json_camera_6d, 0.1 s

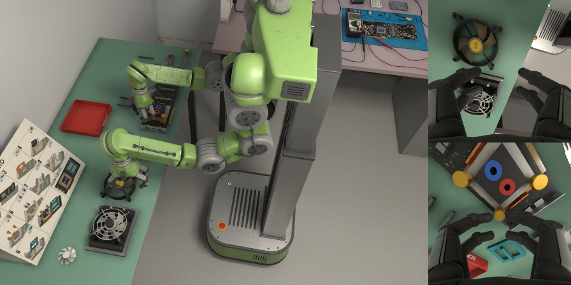R -305 -116 1618, -6 62 78, 61 65 -46, 19, tips 18 -18 131, 18 17 131, -18 18 130, -18 -17 131. L -299 145 1344, 0 58 82, 100 -5 3, 61, tips 18 38 141, 18 -38 140, -18 -39 140, -18 39 140. Base. Camera 1295, 0 -58 -82
{"right": {"position": [-0.305, -0.116, 1.618], "rotation": [0.789, -0.451, 0.417, 0.611, 0.646, -0.458], "gripper": 0.019, "thumb": [0.018, -0.018, 0.131], "index": [0.018, 0.017, 0.131], "middle": [-0.018, 0.018, 0.130], "ring": [-0.018, -0.017, 0.131]}, "left": {"position": [-0.299, 0.145, 1.344], "rotation": [-0.062, -0.816, 0.575, 0.998, -0.052, 0.034], "gripper": 0.061, "thumb": [0.018, 0.038, 0.141], "index": [0.018, -0.038, 0.140], "middle": [-0.018, -0.039, 0.140], "ring": [-0.018, 0.039, 0.140]}, "base": [0.000, 0.000, 0.000]}

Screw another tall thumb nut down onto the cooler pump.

{"right": {"position": [-0.299, -0.112, 1.614], "rotation": [0.420, -0.696, 0.582, 0.907, 0.345, -0.241], "gripper": 0.019, "thumb": [0.018, -0.018, 0.131], "index": [0.018, 0.018, 0.130], "middle": [-0.018, 0.018, 0.130], "ring": [-0.018, -0.018, 0.131]}, "left": {"position": [-0.299, 0.144, 1.344], "rotation": [-0.062, -0.816, 0.575, 0.998, -0.052, 0.034], "gripper": 0.061, "thumb": [0.018, 0.039, 0.140], "index": [0.018, -0.038, 0.140], "middle": [-0.018, -0.039, 0.140], "ring": [-0.018, 0.039, 0.140]}, "base": [0.000, 0.000, 0.000]}
